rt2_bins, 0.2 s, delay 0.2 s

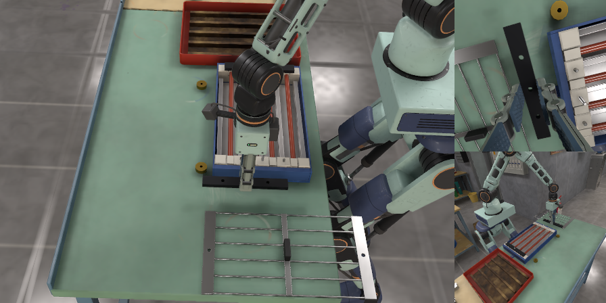R 416 280 65, 0 1 -100, 1 -100 -1, 22. Base. Camera 476 982 941, -2 -66 -75, -100 -2 4

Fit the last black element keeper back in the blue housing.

0 114 102 130 128 128 128 231 128 128 128
